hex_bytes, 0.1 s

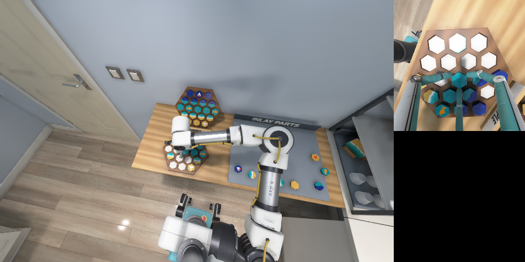R -72 847 320, -1 100 0, 23 0 97, 43, tips 0 -28 199, 24 13 200, -25 14 199. Base. Camera 879, 0 88 47, 100 0 0

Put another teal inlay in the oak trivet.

7FC7FD805800800800C2F8007E77FD8198078067E780B805800800800
